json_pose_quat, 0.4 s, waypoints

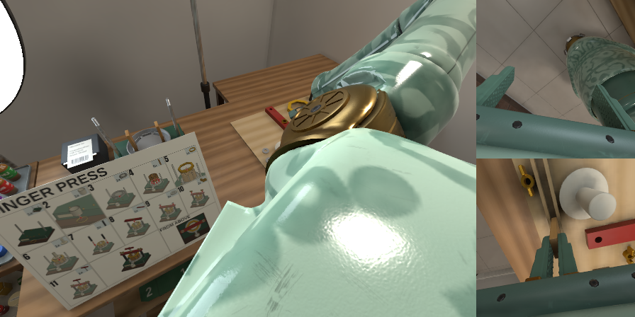R 90 -616 911, 0 -1 -100, 82 -58 0, 9. L 154 336 782, -1 0 -100, 0 -100 0, 110. Base. Head -63 51. Camera 87 -69 1408, 29 -56 -77, -89 -46 0
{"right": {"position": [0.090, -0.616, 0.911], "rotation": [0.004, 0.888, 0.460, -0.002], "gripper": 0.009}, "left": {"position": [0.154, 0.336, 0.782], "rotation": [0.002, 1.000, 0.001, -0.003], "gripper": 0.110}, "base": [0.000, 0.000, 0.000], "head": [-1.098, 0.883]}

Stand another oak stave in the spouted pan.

{"right": {"position": [0.208, -0.538, 0.981], "rotation": [-0.001, 0.838, 0.546, -0.002], "gripper": 0.000}, "left": {"position": [0.154, 0.336, 0.781]}}
